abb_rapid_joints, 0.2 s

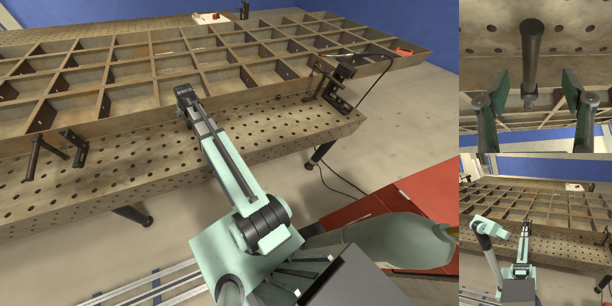R joints 3 101 55 55 0 -72 6, 720 -35 244, 49 -3 -87, 14 99 5, 60. Torso joints 663. Base. Camera 15 130 823, 49 -32 -81, -55 -84 0
MoveAbsJ [3.0,101.0,55.1,55.1,0.0,-71.7,6.0], vmax, fine, tool0;
g_MoveTo 60.5;
Set_torso [663.2];
Set_base [0.0,0.0,0.0];

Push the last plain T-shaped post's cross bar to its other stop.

MoveAbsJ [3.7,97.3,61.7,61.6,-0.2,-68.3,10.9], vmax, fine, tool0;
Set_base [0.0,0.2,0.0];
